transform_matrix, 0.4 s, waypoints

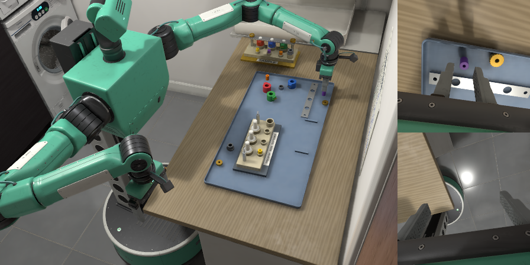R 440 -371 246, 0 0 -100, 0 -100 0, 110. L 671 504 55, 0 -1 -100, 14 -99 1, 31. Base. Camera 956 -796 1161, -42 56 -72, 86 49 -12
right matrix: 1.000 0.001 -0.002 0.440 0.001 -1.000 0.000 -0.371 -0.002 0.000 -1.000 0.246; gripper: 0.110
left matrix: 0.991 0.135 0.002 0.671 0.135 -0.991 -0.007 0.504 0.001 0.007 -1.000 0.055; gripper: 0.031
base: 0.000 0.000 0.000

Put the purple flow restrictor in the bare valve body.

right matrix: 1.000 0.001 -0.001 0.440 0.001 -1.000 0.001 -0.371 -0.001 -0.001 -1.000 0.246
left matrix: 0.991 0.136 0.004 0.671 0.136 -0.991 -0.005 0.503 0.003 0.005 -1.000 0.031
